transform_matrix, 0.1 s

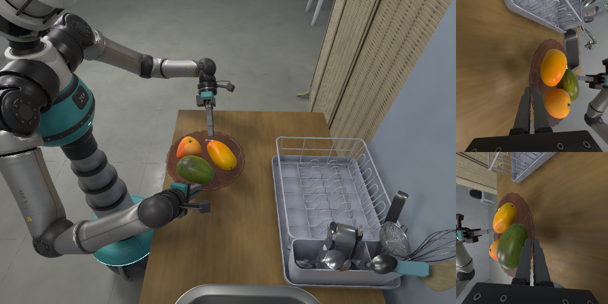R 406 -170 95, 27 70 -66, -11 -66 -74, 4. L 435 67 89, 9 -75 -66, -8 -66 74, 5. Camera 493 -619 767, 0 66 -75, 100 1 1
right matrix: 0.956 -0.114 0.269 0.406 -0.275 -0.662 0.697 -0.170 0.099 -0.741 -0.664 0.095; gripper: 0.004
left matrix: 0.992 -0.081 0.094 0.435 0.017 -0.664 -0.748 0.067 0.123 0.744 -0.657 0.089; gripper: 0.005

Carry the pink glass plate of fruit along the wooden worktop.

right matrix: 0.962 -0.089 0.258 0.420 -0.252 -0.654 0.713 -0.122 0.105 -0.751 -0.652 0.098; gripper: 0.000
left matrix: 0.992 -0.049 0.118 0.442 0.059 -0.646 -0.761 0.114 0.113 0.762 -0.638 0.091; gripper: 0.000
